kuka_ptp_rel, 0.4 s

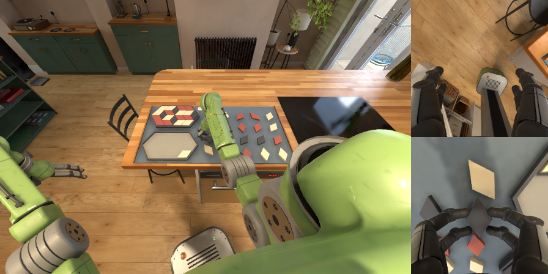R joints 8 2 57 47 129 136 54, 552 -264 42, 0 0 -100, 40 92 0, 28, tips 19 -23 130, 18 21 131, -18 19 131, -18 -21 131. L joints 23 0 84 31 65 -153 148, 508 381 154, 0 0 -100, 29 -96 0, 126, tips 18 74 147, 18 -74 147, -18 -74 147, -18 74 147. Torso joints 805. Base. Head -25 53. Camera 102 -31 714, 55 -25 -80, -42 -91 0

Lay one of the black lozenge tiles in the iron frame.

R: PTP_REL {A1 -8.49, A2 0.76, A3 -0.66, A4 1.55, A5 -2.40, A6 3.19, A7 7.66}
R: GRIP(12.6)
R: SET_thumb({thumb_x 0.1, thumb_y 1.0, thumb_z -0.5})
R: SET_index({index_x 0.0, index_y -2.4, index_z -0.8})
R: SET_middle({middle_x 0.0, middle_y -2.4, middle_z -1.3})
R: SET_ring({ring_x 0.0, ring_y 1.4, ring_z -0.6})
L: PTP_REL {A1 -0.05, A2 -0.04, A3 0.06, A4 0.00, A5 0.00, A6 -0.02, A7 0.06}
